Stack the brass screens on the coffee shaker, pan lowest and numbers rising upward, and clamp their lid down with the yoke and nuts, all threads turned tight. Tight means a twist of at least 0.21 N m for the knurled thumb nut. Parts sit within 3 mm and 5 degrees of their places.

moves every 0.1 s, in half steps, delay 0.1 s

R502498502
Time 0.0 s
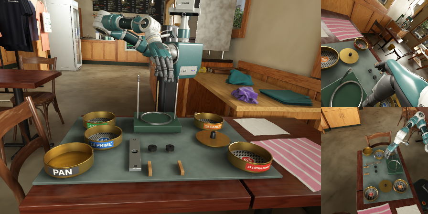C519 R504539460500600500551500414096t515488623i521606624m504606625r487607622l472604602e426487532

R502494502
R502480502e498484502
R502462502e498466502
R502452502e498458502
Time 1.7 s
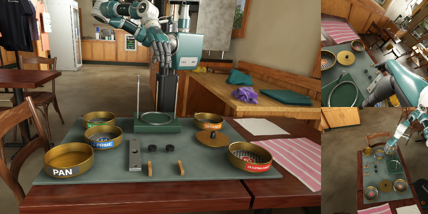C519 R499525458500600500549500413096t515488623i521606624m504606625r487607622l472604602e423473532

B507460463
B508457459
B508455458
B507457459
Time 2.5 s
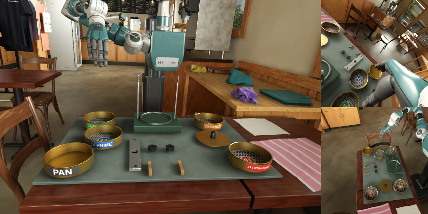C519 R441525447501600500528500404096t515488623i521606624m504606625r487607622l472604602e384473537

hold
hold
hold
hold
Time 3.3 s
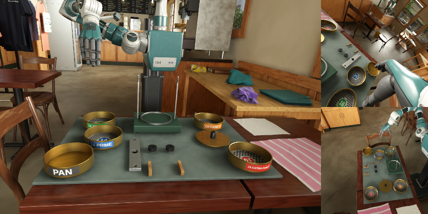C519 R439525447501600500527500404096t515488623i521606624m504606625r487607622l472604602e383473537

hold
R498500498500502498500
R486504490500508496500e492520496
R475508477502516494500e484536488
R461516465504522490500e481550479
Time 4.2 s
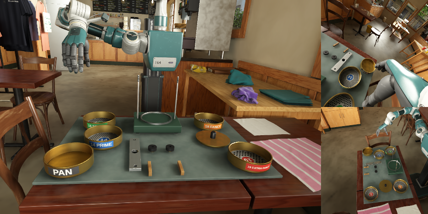C519 R428531436512599502503502400096t515488623i521606624m504606625r487607622l472604602e378488530

R464572433516542490500e502584426
R476578429516544494500e510578418
R488578430518542500500e524574413
R502572434516540504500
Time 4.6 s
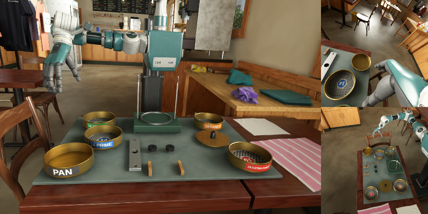C519 R419548420523597509470516406096t515488623i521606624m504606625r487607622l472604602e379510510

R512564438514536508500
R515550442512534512500e544528417
R519536448508530514500e544508427
R519520454504526516500e542502437
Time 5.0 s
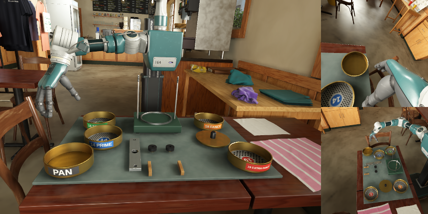C519 R421560408522597514449524417096t515488623i521606624m504606625r487607622l472604602e386518497

R519516466504520514500e539504445
R513506478502514512500
R508502488500508508500
hold
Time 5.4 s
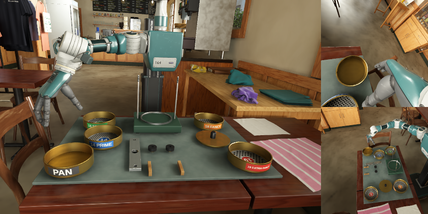C519 R424563400514598514434520428096t515488623i521606624m504606625r487607622l472604602e395519485

hold
R502498502
hold
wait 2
R504498504
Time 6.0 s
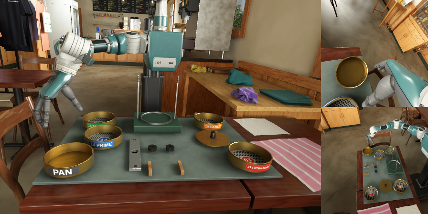C519 R424564399513598514433519428096t515488623i521606624m504606625r487607622l472604602e395519484

R504496506
hold
hold
hold
R498508492500508500500t500504501i500497501m500496500r500496500l500497502
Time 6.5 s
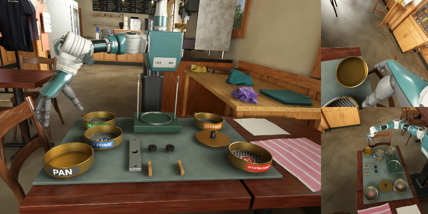C519 R425563400513598514433519428096t515488623i521606624m504606625r487607622l472604602e395519484

R495516480502514498500t500509501i500491501m500491500r500491500l500493504
R491528466502522498500t500511501i500489501m500488500r500488500l500491504
R487534458502528498500t500512500i500488500m500488500r500488500l501491504
R485538454502530496500t500512500i500489500m500488500r500488500l501492503
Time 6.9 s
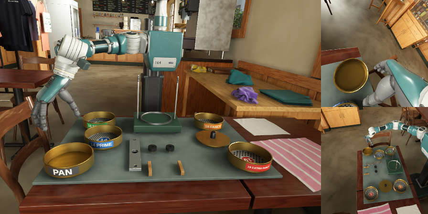C519 R423567395516598514427521435087t515496624i521597626m504598625r488598622l472598606e398520481

R485538454502532496500t500512500i500489500m500488500r500488500l500491502
R485536456502530496500t500514500i500488500m500488500r500488500l500488502
R487532460502528498500t500513500i500489500m500488500r500488500l500486501
R491522470500522498500t500511500i500488500m500488500r500488500l500488500
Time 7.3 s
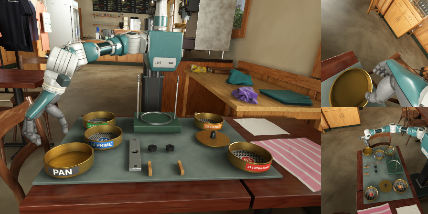C519 R420577383523597512414526457054t515513624i521581626m504581625r488581622l472584609e412524470

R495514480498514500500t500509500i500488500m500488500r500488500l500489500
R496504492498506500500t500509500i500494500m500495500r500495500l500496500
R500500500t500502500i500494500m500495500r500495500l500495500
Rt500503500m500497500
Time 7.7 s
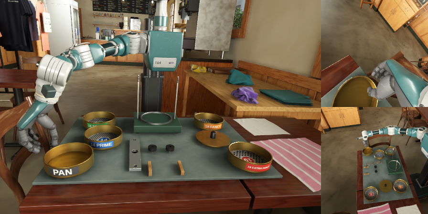C519 R418580379525596510410527464032t515523624i521569626m504570625r488570622l472572609e416525467

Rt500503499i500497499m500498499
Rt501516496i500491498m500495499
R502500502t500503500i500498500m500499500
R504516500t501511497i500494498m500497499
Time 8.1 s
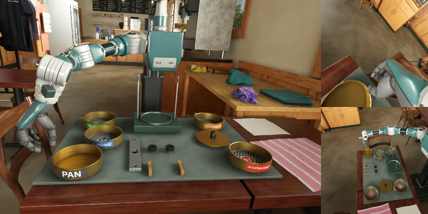C519 R418580379525596510410527464022t515529623i521565625m504567625r488567622l472569609e417525467

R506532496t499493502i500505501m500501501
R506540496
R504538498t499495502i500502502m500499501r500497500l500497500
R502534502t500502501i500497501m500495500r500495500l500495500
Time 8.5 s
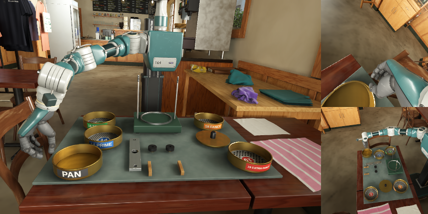C519 R419586378525596510410527464020t515531624i521565625m504566625r488567622l472569609e419527466

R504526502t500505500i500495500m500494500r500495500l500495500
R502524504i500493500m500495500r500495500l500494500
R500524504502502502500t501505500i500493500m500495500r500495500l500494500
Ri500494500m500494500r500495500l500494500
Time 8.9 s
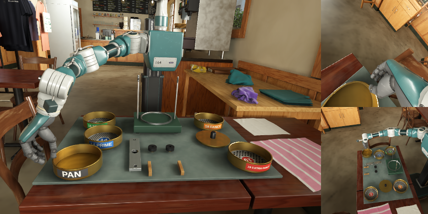C519 R420589378526596509411527464016t513530624i521561626m504560626r488562622l472563609e421529465

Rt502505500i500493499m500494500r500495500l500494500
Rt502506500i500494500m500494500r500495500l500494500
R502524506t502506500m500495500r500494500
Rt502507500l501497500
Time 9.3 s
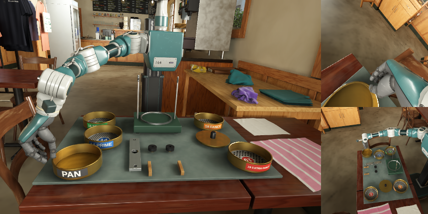C519 R419589377526596509411528465008t513530625i521553626m504553626r488556622l472556609e422529465

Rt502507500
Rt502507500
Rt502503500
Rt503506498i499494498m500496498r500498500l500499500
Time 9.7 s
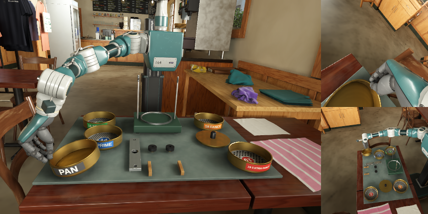C519 R418591378525596510410527465000t513538624i521552626m504551626r488551622l473553609e422529465

R506500504t501510496r500496500l500496500
R502484506t501513495i500492497
R500478506t500508498i500495498m500498499r500499500l500499500e498486498
R500478504t500501500i500499500m501500500r500502500l500502500
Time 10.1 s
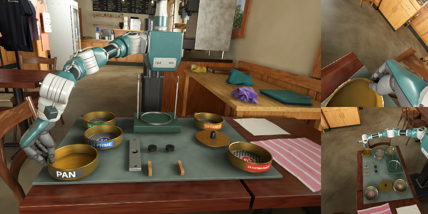C519 R419592378525596510410527465000t515536625i521551626m504549625r488548622l472550610e421530465

R502482504t500499500i499501500m500501500r500504500l500504500
R502486504t500499500i499502500m500502500r500504500l500504500
R500486502t500498500i500502500m500503500r500504500l500504500
R502488502t500497500i500503500m500503500r500504500l500504500
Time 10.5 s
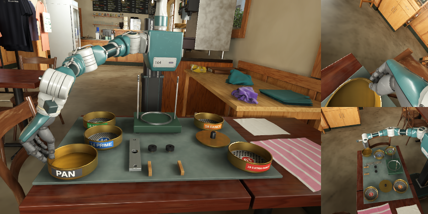C519 R419588378525596510410526465002t515535625i521553626m504551626r488552622l472553609e420527466

R504488504t500493500i500510500m500510500r500508500l500507500
R504482504t500490499i500515500m500513499r500510500l499512500
R506478502t500493500i500511500m500512500l500507500
R516478500t500498500r500508500l501508500
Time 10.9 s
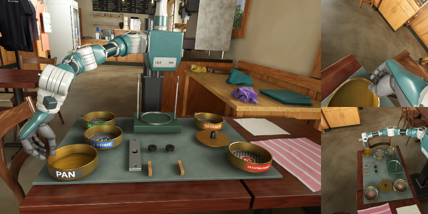C519 R419585378525596510410527465021t515527625i521564626m504562625r488561622l472563610e420526466

R526480497l501504500
R528482497
R522486499t500501500
R512492500
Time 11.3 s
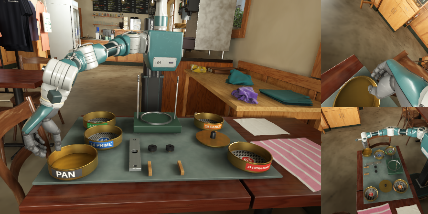C519 R424582376525596510410527465025t515526625i521567626m504566625r488567622l473568610e422525464

hold
R502498504
hold
R496502504
R482512504500498500500
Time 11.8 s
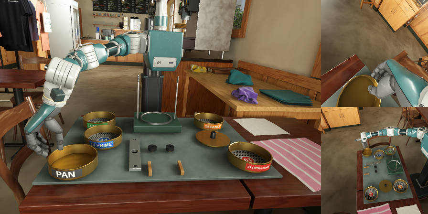C519 R425581376525596510410527465025t515527625i521567626m504566625r488567622l473568610e422525464

R476524503
R484534504
R496538502498500500500t500506500i500493500m500495500r500495500l500495500
R502536502
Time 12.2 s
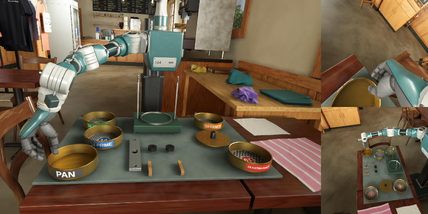C519 R421587376525596510411527464025t515527625i521567626m504566625r488567622l473568610e423527464

R500528504t500506500i500493500m500494500r500495500l500495500
R500514504t500506500i500492500m500494500r500494500l500494500
R502502504t500506500i500493500m500494500r500495500l500494500
Rt500506499i500492499m500494499r500494500l500494500
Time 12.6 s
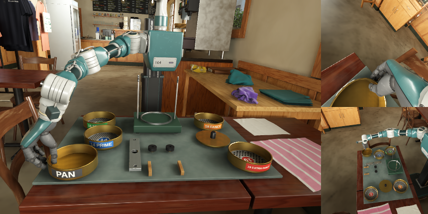C519 R421592376525596510410527464011t515534625i521559626m504560626r488561622l473562610e424529464

Rt500506500i500496499m500494500r500494500l500494500
Rt500505500m500495500r500494500l500495500
Rt501505498i500495498m500499499r500493500l500493500
Rt503521491i499486495m500496497
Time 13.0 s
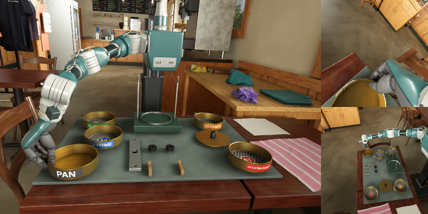C519 R421592376525596510410527464001t515538625i521554626m504554626r487553622l472555610e423529464

Rt505534481i498479490m501492494
Rt506539477i498477488m501490494r501494497
Ri497476488m501489495r501493496
hold
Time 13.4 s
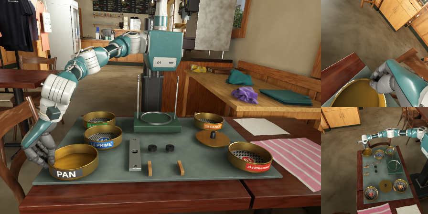C519 R421593376525596510410526464000t515541624i521552626m504553624r487550622l472550610e423529464

hold
Rr501496498
hold
hold
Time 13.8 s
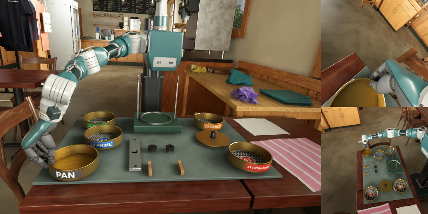C519 R421593376524597509410526464000t516540624i522552626m504553625r487547621l472549610e423529465

R502496504
R502484504
R502470504
R502452504
R500440506t504538477i497475487r501497499
R502444504
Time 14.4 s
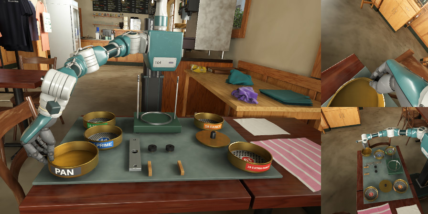C519 R421586376524597509410526464000t516540624i522553626m504553625r487547621l472549610e421526465

R502456504
R502474504
R500488504
hold
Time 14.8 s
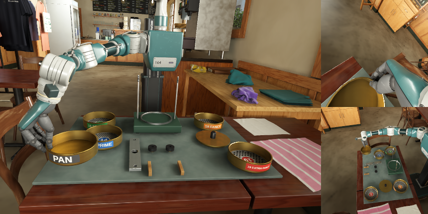C519 R421579376524597509410526464000t516541624i521553626m504553625r487547621l472549610e420524465

hold
Re506494494
Re504486494
R500496504500500498500e502478494
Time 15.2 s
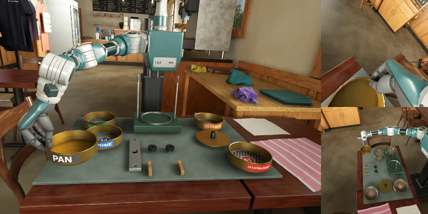C519 R421579376524597509410526464000t516541624i521553626m504553625r487547621l472549610e420524465

Re502474494
Re504474492
Re504474496
R500494504e506476494
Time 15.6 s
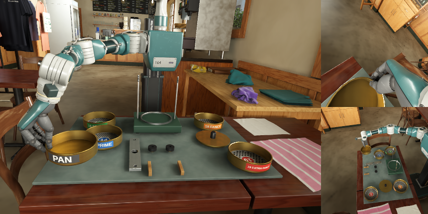C519 R421579376525596510411526464000t516541624i521553626m504553625r487546621l472549610e419517464

Re508478492
Re510474492
Re510476494
hold
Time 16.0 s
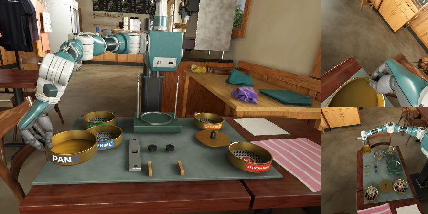C519 R421579376525596510411526464000t516541624i521553626m504553625r487546621l472549610e420511464

R500494504
hold
Re514486492
R502496504
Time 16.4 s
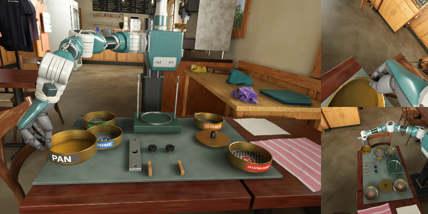C519 R421579376525596510411526464000t516541624i521553626m504553625r487546621l472549610e420511464

hold
hold
R516482516500496498500t503538478i498474487m501490494r501498500
R529464533500490498500
R543446547500482498500
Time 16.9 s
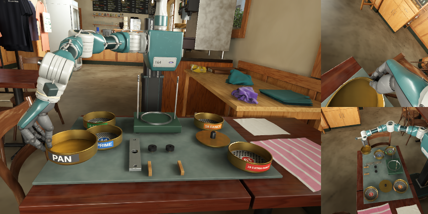C519 R422578377525596510411527463000t516541624i521553626m505553625r488546621l472549610e418510465

R555436557502478498500
R562430562502476498500
R562428562502476498500
R562428562502476498500e475472523
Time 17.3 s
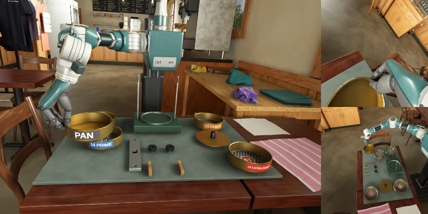C519 R434563390523597513419526448000t516540624i521553626m506553625r488547622l472549610e406503473

R562426562502476498500e481472520
R562426562502474498500e486476516
R562428562502474498500e490476514
R562428562502476498500
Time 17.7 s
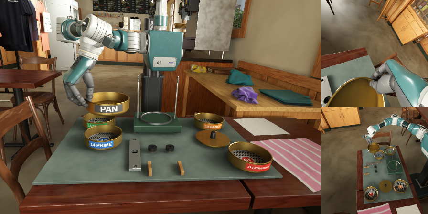C519 R447548403520597517430526434000t516540624i521553626m506553625r488547622l472549610e403497477

R562428562502476498500
R564426560502474498500
R564426562502474498500
R566432564502474498500
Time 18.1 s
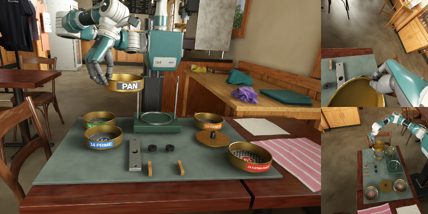C519 R459535414517597519441526424000t515540624i521553626m506553625r488547622l472549610e403494478

R570442568502474498500
R576460572502472498500e516476492
R578476576502470498500e520478491
R580490578502468498500e522482489
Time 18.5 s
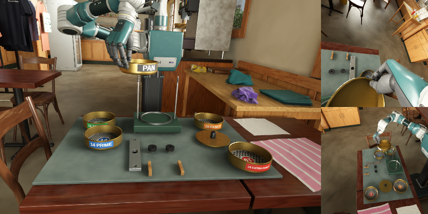C519 R475523430513597522460526412000t515540624i521553626m506553624r488547622l472549610e407487476

R580498576502468498500
R576512574502470498500
R570532568502472498500
R547564545502482500500
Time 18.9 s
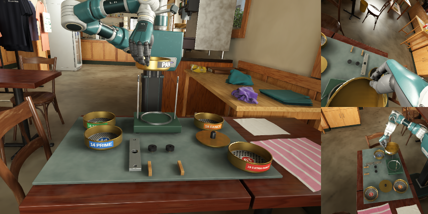C519 R490523444508597525478526406000t515540624i521553626m506553624r488547622l472549610e411485473

R521592523502492500500e506534486
R506606508e494542492
R500608504e494542494
R500608502
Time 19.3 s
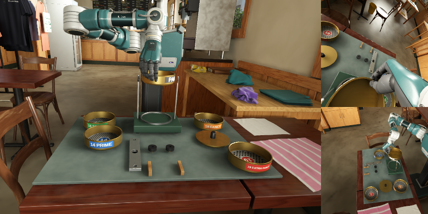C519 R496541450506597526486526404000t515540624i521553626m506553624r488547622l472549610e414491470

R502606502
R502604502
R500596502
R500572502
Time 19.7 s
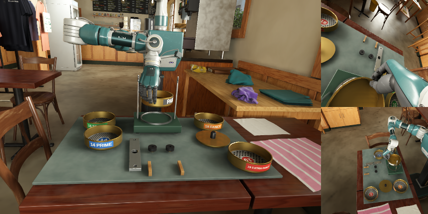C519 R496565450506596526486527405000t515540624i521553626m506553624r488547622l472549610e414501468

R500548504e502518498
R502522504
R502504502
hold
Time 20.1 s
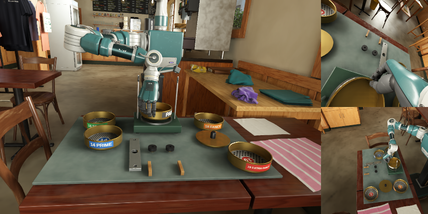C519 R496577450506596526486526404000t515540624i521553626m506553624r488547622l472549610e415506467

hold
R500498502502498500500
hold
R504506506
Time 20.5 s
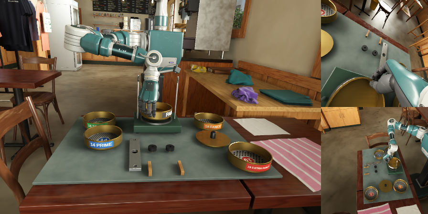C519 R496577450506596526487526404000t515540624i521553626m506553624r488547622l472549610e415506467

R506516508502500502500
R504520506
R502516504
R502510502
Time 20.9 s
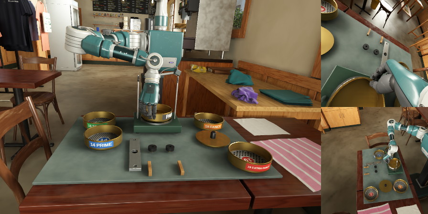C519 R496580451505596526487527405000t515540624i521553626m506553624r488547622l472549610e416508466

R502508502t502530485i499480491m499492496
Rt500511496i500493498m499497499r500499500
Rt500499500i500501500m500501500r500501500
Ri500501500m501502500l500502500
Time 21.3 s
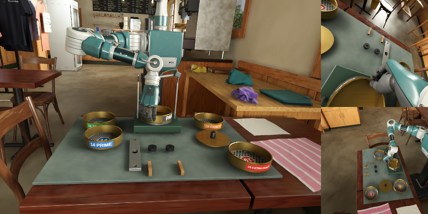C519 R496582451505596526487527405000t515540624i520553626m505552624r488547622l472549610e416509466

Rt500499500i500505501m501503500r500503500l500503500
Rt500499499i500504500m501503500r500503500l500504500
Rt500496500i500509500m500506501r500508500l500506500
Rt500490500i500515499m499511501r500515500l500513500
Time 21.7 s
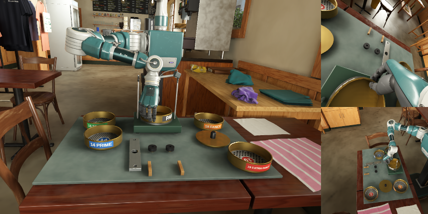C519 R496582451505596527487527405003t515537625i520554627m506555624r488549622l472552610e416509466

Rt500491500i501516498m498508501r500513500l500511500
Rt500495500i501507499l500506500
Ri501500500m499501500r500505500l500506500
hold
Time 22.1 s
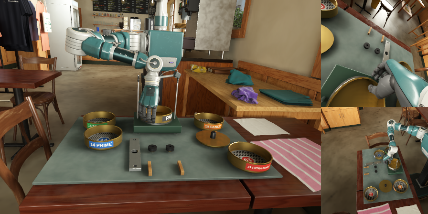C519 R496582451505596527487528405024t515528624i521568625m504564625r488563622l472564610e416509466

Ri500498500m500501500
hold
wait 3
R500500500
hold
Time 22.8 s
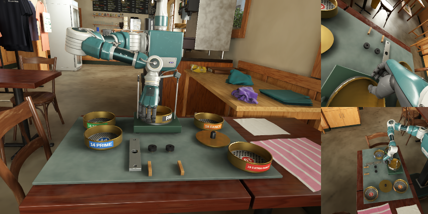C519 R496582451505596527487527405023t515528625i521566626m504565625r488566622l472568610e416509466

hold
hold
R502478502
R502454502t500499500m500501500r500501500l500501500
